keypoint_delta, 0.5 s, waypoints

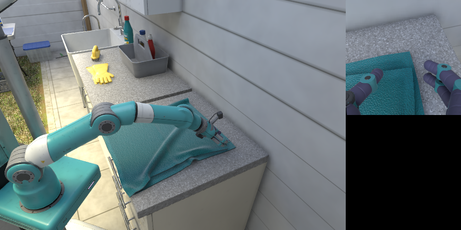R 201 639 730, 73 64 24, 29 2 -96, 51, tips 0 -33 122, 10 32 123, -10 32 123. Camera 1578, 0 58 81, 100 0 0

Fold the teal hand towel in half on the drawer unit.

R501540509498499507503500499t500499499i500500500m500501500
